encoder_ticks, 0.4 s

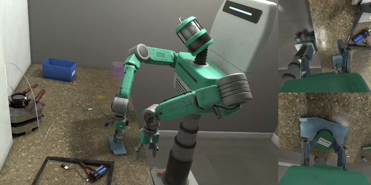R joints 107 -18 44 72 -49 -53 63, 470 93 51, -3 -2 -100, 8 -100 2, 46. L joints 147 45 16 125 -70 -50 -38, 396 367 161, 0 0 -100, 100 7 0, 70. Torso joints 333. Base. Camera 721 1218 916, -25 -86 -44, -97 22 13
3268,1842,2554,2865,1493,1445,2767,46,3717,2559,2228,3473,1255,1481,1615,70,333,0,0,2048

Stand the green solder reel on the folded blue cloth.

3193,1840,2567,2782,1491,1377,2724,75,3717,2559,2228,3474,1254,1482,1616,70,334,0,0,2048
